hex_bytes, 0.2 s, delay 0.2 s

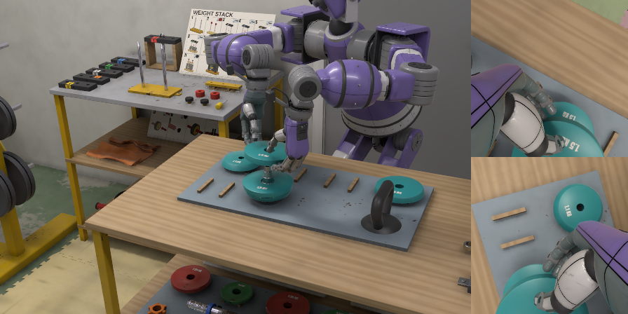R 17 672 1492, 8 69 -72, -22 72 66, 30, tips 15 24 125, 21 69 125, 5 69 125, -12 70 121. L 69 671 1378, -49 68 55, -33 -73 60, 30, tips 15 -25 124, 21 -70 126, 4 -69 125, -12 -70 122. Base. Camera 831, -2 43 90, 100 4 0

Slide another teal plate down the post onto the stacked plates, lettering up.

8037FF808800800800D858008008008008008007F47FF8098008008008047FB802800800800D87800800800800800800800800800800800800800800800
